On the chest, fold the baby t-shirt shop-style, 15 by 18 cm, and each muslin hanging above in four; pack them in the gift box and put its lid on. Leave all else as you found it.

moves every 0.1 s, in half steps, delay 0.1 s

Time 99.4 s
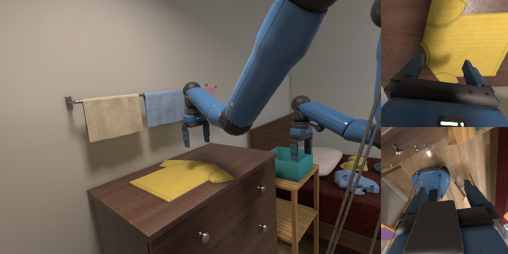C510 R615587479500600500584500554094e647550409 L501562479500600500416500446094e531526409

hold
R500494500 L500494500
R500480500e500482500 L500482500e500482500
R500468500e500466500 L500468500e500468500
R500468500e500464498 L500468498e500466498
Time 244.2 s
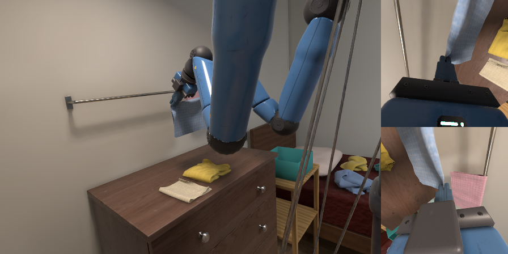C510 R516515507447567552453426547002e581539440 L480515471447567552548574453002e520532385

B501473500
B502464500
B502457500
B502452500
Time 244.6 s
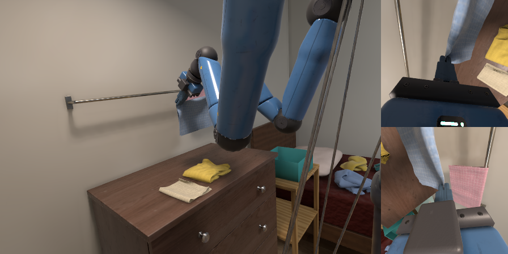C510 R523514514447567553452426547002e588539449 L487514478447567552548574453002e527532393

B502449500
B502447500
B502447500
B502449500
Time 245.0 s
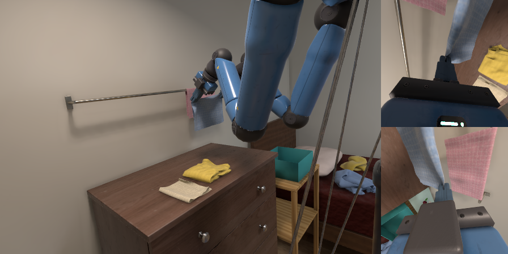C510 R539515532447567552453426547002e603539465 L503515496447567552548574453002e542532410

B502452500
B502457500
B502464500
B501472500
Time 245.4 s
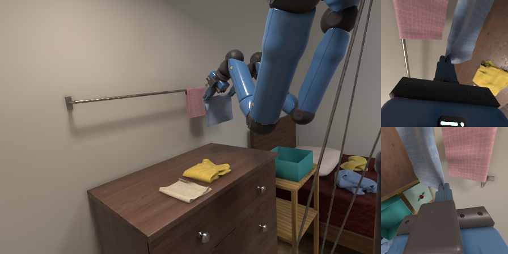C510 R554515548447567552453426547002e618539481 L518515512447567552548574453002e557532426

B501482500
B501492500
hold
hold
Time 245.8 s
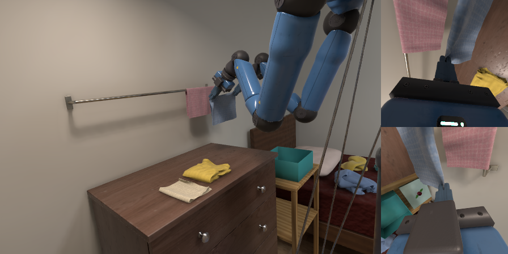C510 R560515555447567552453426547002e623539488 L524515519447567552548574453002e563532433

hold
hold
hold
hold
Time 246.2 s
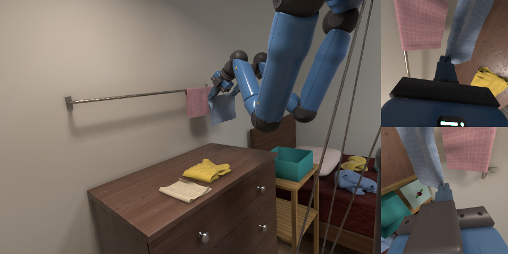C510 R558515553447567552452426547002e623539488 L523515518447567552548574453002e562532432

hold
hold
hold
hold
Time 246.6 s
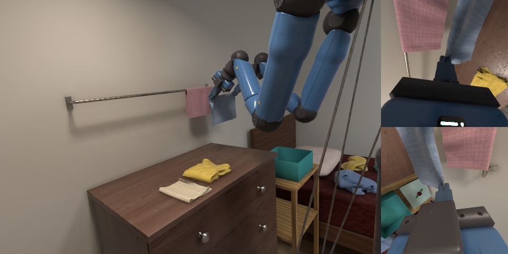C510 R559515554447567552453426547002e623539488 L523515519447567552548574453002e563532433

hold
hold
R502504502 L502504500
R500516500e500516500 L500516500e500516500
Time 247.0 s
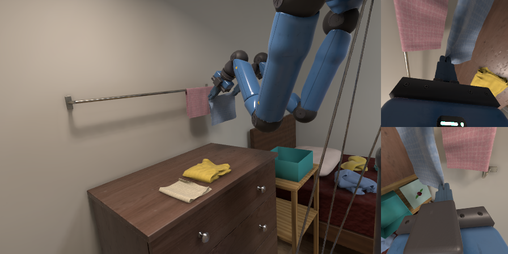C510 R559515554447567552453426547002e623539488 L523515518447567552548574453002e563532432

R500532498e500534500 L500532500e500534502
R500542498e500544500 L500542500e500542500
R500546500e502542498 L500546500e500544496
R500544500e502542498 L500544500e500542498
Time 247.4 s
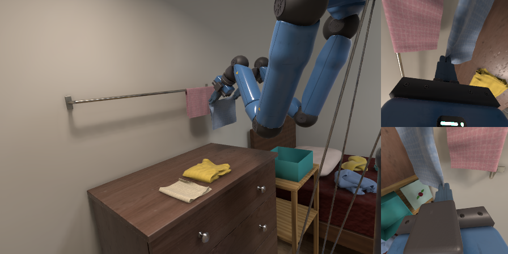C510 R559521554447567552453426547002e624545487 L523521518447567552548574453002e563539432

R500532500e494538504 L500532500e498538506
R500514500e494522506 L500514500e498522506
hold
hold
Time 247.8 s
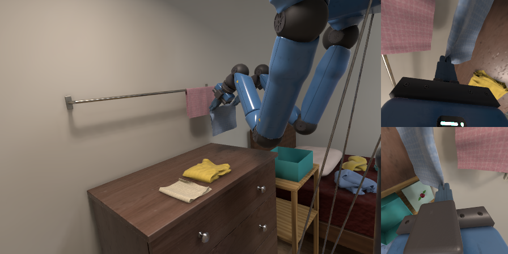C510 R559528554447567552453426547002e623553488 L523528519447567552548574453002e563546433

hold
hold
R494506502 L494506502
R488510507498500498500 L488510507498500498500
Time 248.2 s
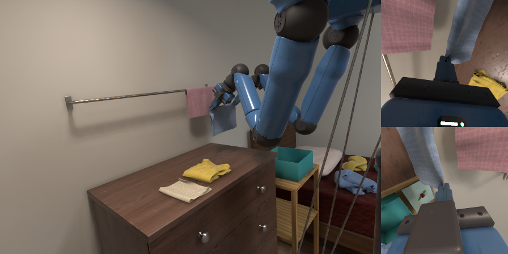C510 R559528554447567552453426547002e623552488 L523528518447567552548574453002e563546433

R482514509 L482514509
R476518511498500498500 L476518511498500498500
R475520513498500496500 L475522513498500496500
R473522515498500496500 L473522513498500496500
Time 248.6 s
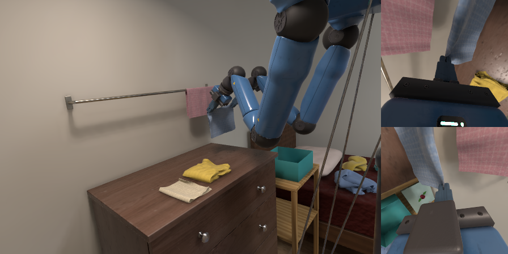C510 R555532556448568551452427548002e622552488 L519532520448568551549573452002e561546433

R473524515496500498500 L471522513496500498500
R473524515496500498500 L473522515496502498500
R473524515498500496500 L473524515498502496500
R473522513498500496500 L475524513498500496500
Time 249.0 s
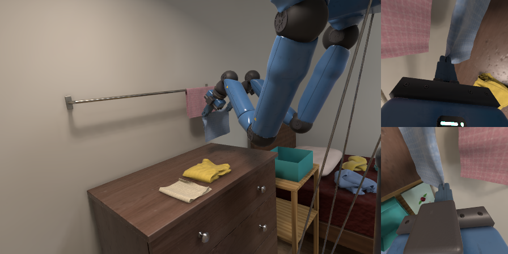C510 R549537559450571549450429550002e619551490 L513537524450571550550571450002e558545434

R476522511 L477522513498500496500
R480520511498500498500 L478520511498500498500
R482518511496500498500 L480518511498500498500
R484518511498500498500 L484518511498500498500
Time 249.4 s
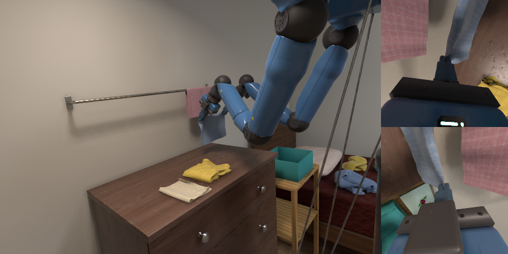C510 R543542562451573548448432551002e617549491 L507542527451573548552568449002e555544435

R484518511498500496500 L484518511498500498500
R484516511 L484516509496500496500
R484516511498500498500 L484516509
R484516509498500498500 L486516509498500498500
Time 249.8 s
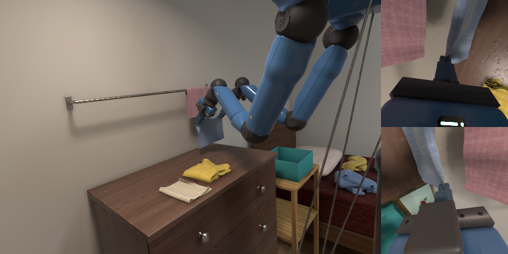C510 R539546565453575547447434553002e615548493 L504546529453575547553566447002e553542436

R486514507498500498500 L488516509
R490516506498500498500 L490514506498500498500
R494516504 L492514504
R496514502 L496516502
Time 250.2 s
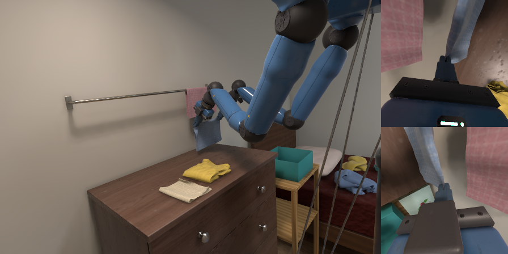C510 R536550567454576546446435554002e613547494 L501550531454576545554565446002e552541437

R500516500 L500516500
R502516498 L502516498
R504514496 L504516496
R506514494 L504514494
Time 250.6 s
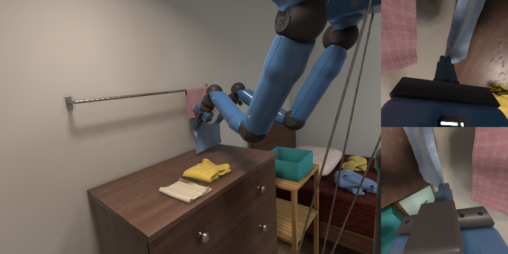C510 R536553567454576546446435554002e614548493 L500553531454577545554564446002e552542436

R506516494 L506514494
R506516494 L508516494
R508516494 L508518492
R510518492 L508518492
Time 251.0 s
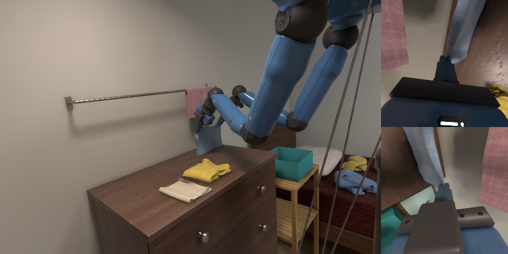C510 R537557566454576546446435554002e616549491 L502557530454577545554564446002e553544434

R510518490 L510518492
R512520489 L512520489
R513524487 L513524485
R515526485 L515524485
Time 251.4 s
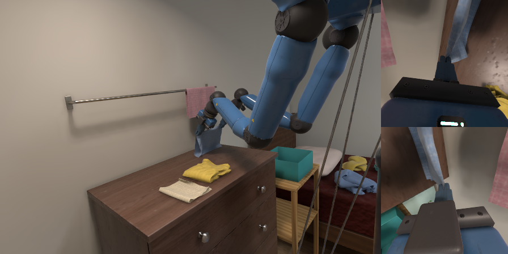C510 R539561564454576546446435554002e619551488 L504561528454577545554564446002e554546431

R517526481 L517526483
R517526481 L517526481
R519526481 L519528479
R519528479 L519528481
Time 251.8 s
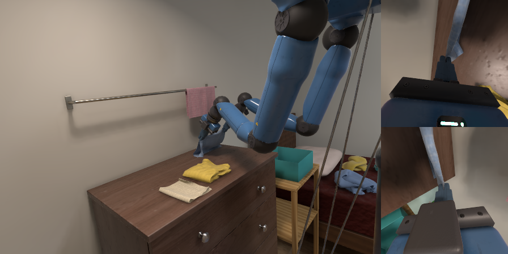C510 R543567560454576546446435554002e624553484 L507567524454576545554564446002e557549426

R519526479 L519526481
R519524481 L519526481
R519526481 L519524481
R519526481 L517524481
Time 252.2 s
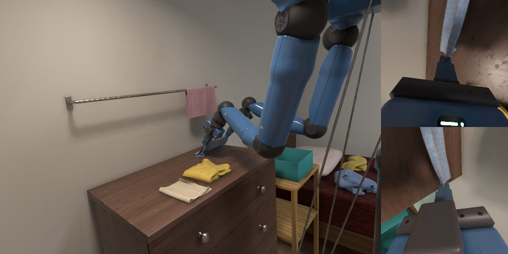C510 R547573556454576546446435554002e630556479 L511573520454576545554564446002e560552420

R519524481 L517524481
R519524481 L519524481
R519522481 L521524479
R519522479 L519524479
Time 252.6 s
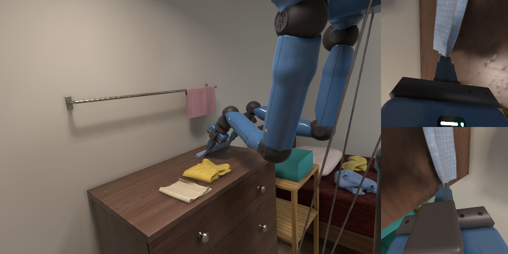C510 R551579552454576546446435554002e635557474 L516579516454576545554564446002e562554415

R519522479 L519522481
R519522481 L519520481
R517518483 L517518481
R515514483 L515516483
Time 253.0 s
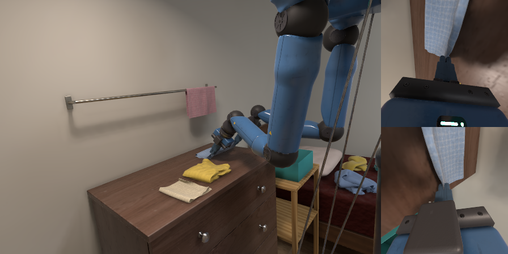C510 R556584548454576546446435554002e640558469 L520584512454576545554564446002e564555409

R515514483 L515514485
R515514485 L515512485
R515510485 L515512483
R515510483 L515510483
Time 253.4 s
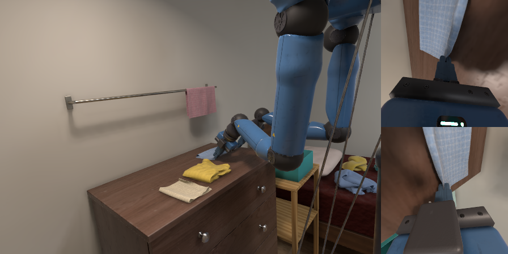C510 R559587544454576546446435554002e645558465 L523587508454576545554564446002e566556404

R513508485 L513508485
R511508487 L511508487
R510506492 L510506492
R506504496 L506504496
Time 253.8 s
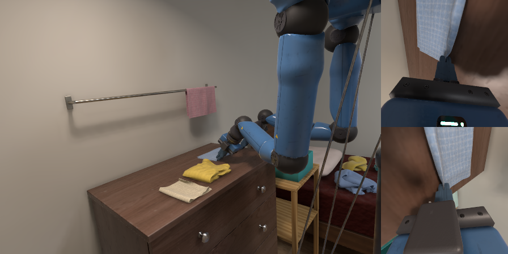C510 R562589541454576546446435554002e648558462 L526589505454576545554565446002e567557401

R504502498 L504502498
hold
hold
hold
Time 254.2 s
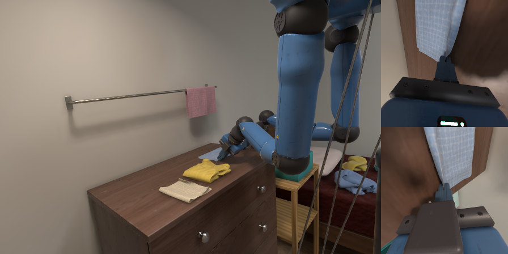C510 R563590540454576546446435554002e649558461 L527590504454576545554565446002e567557400

hold
hold
L500500502
R500500502
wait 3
R496492504 L496492504
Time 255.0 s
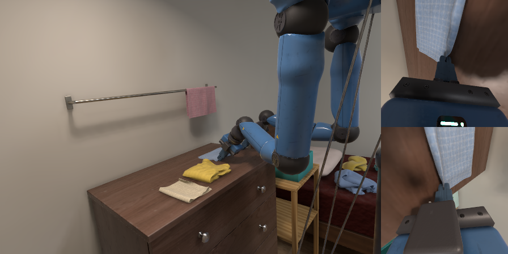C510 R563590541454576546446435554002e649558461 L527590505454576545554564446002e567557400

R490482508 L490484508
R487474515 L485476515
R483470519500500502500 L483470519502500502500
R479466521502500502500 L481464521
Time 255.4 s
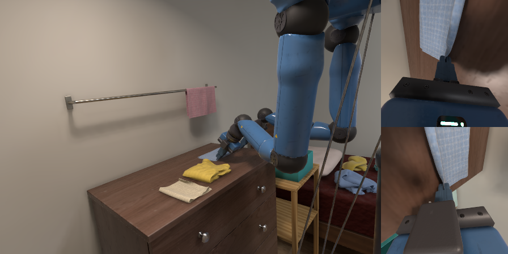C510 R561586542454576546446435554002e647558463 L526587506454577545554564446002e566557403

R477460523502500502500 L477462521502500502500
R477458523502500502500 L475458525502500502500
R477460525502500502500 L475458525504500502500
R475460525502500502500 L475460525502500504500
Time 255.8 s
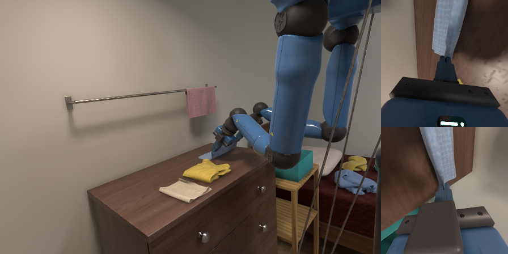C510 R556578547453575547447434553002e641558469 L521578511453575547553566447002e565555409

R475462525502500502500 L477460525502500504500
R477462525504500504500 L477462523504500502500
R477462525504500504500 L477462523504500502500
R475458525504500504500 L475460525504500504500
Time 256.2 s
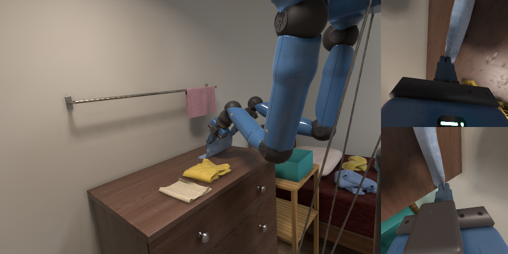C510 R551570553451573548448432551002e634557474 L515570517451573548552569449002e562553415

R475458525504500504500 L475458525504500506500
R475458525504500504500 L473458527
R473460525504500504500 L473458527504500504500
R473462527504500504500 L475462525504500504500
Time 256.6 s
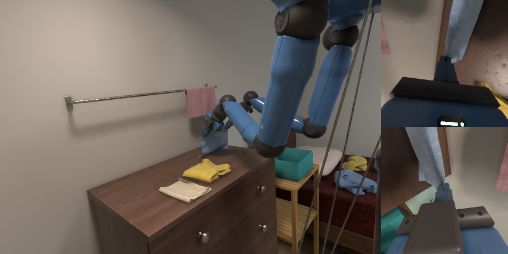C510 R545560559449570550450429549002e628555480 L509561523449570550549571451002e559551422

R473466527504500506500 L475466525504500504500
R475472525504500506500 L475472525504500504500
R477478523504500504500 L477480523504500504500
R477484523504500502500 L477484523504500504500
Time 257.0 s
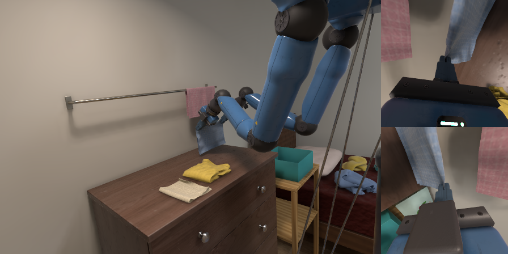C510 R539553565447566552453425547002e622552486 L504553529447567552547574453002e556547428

R477488523504500504500 L477488523504500504500
R477492523 L477490523504500504500
R477492523502500504500 L477492523504500504500
R479492521504500504500 L479492521
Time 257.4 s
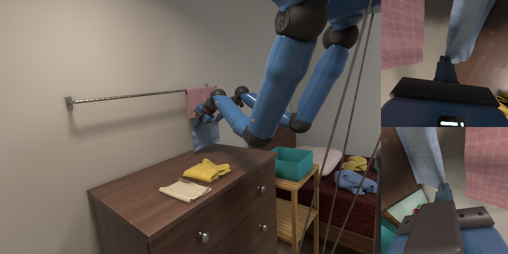C510 R534551570446564554454423545002e618550490 L498551534446564554545577455002e554545432

R481494519 L481494519502500502500
R487496513502500502500 L487496515502500504500
R492498508 L490498508
R496500502 L496500502
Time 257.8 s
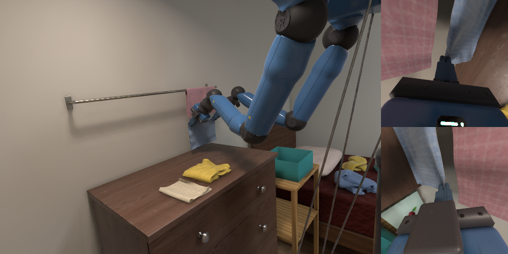C510 R530550574444562555456422544002e615548493 L494550538444562555544579456002e552543436

R500502500 L500502498
R502508498 L504508498
R504510496 L504510498
R504510494 L504512496
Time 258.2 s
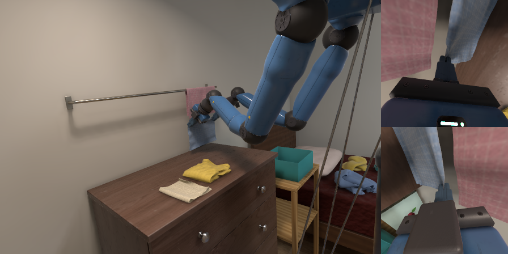C510 R529551574444562555456421543002e615548493 L494550538444562555543579456002e552543436

R506510494498500498500 L506510494500500498500
R510510492 L510510490498500496500
R513510487498500496500 L511510487496500496500
R513512485496500496500 L513510487496500496500
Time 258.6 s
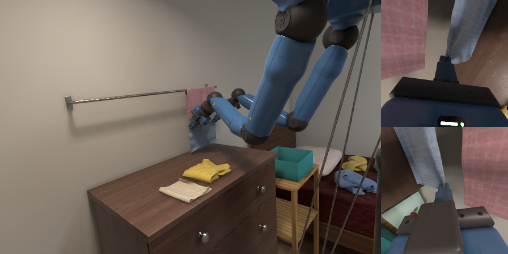C510 R531553573445563555455422544002e616549491 L495553537445563555545578456002e553544434

R513510487496500496500 L513510485496500496500
R513510487496500496500 L513510485496500496500
R513510485496500496500 L515510485496500496500
R515510483496500494500 L515510485496500496500
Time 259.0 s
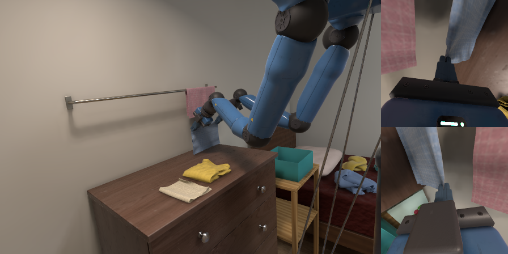C510 R534555570447566553453425546002e618550490 L498555534447566553547575453002e554545432

R517508483496500494500 L515510483496500496500
R517508483496500496500 L517510483496500494500
R517512483496500496500 L519510483496500494500
R517514483496500496500 L517512483496500496500
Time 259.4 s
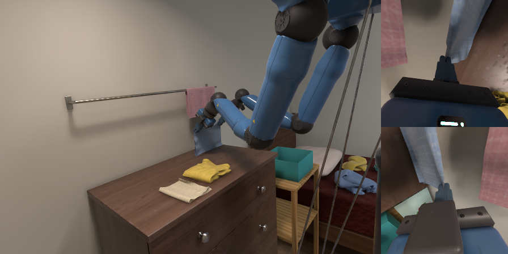C510 R537558567449570551450428549002e620551488 L501558531449569551549572451002e555546430

R517514483496500496500 L517516483496500496500
R517518481494500496500 L517518483496500496500
R517522481494500496500 L517522481494500496500
R517522483496500496500 L517522481494500496500
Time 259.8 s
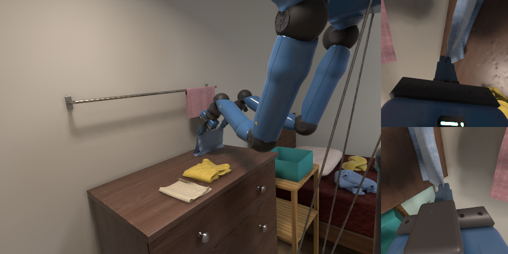C510 R541561563451573548448431551002e623553485 L505561527451573549551569449002e557548427

R517522483496500494500 L517522481496500496500
R519524481 L517524481498500496500
R517524481498500496500 L517524481498500496500
R517524481 L519524481
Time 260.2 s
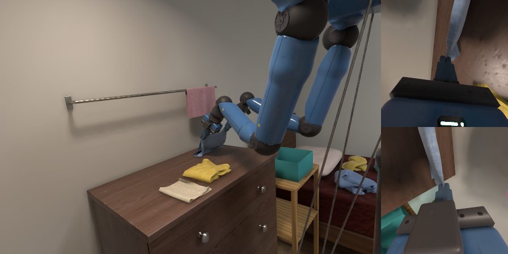C510 R545566559454576546446435553002e626554482 L509567523453575546553566447002e558550424

R517522481 L519524481498500498500
R519524481 L517524481
R519526481 L517526481
R519526481 L519526481
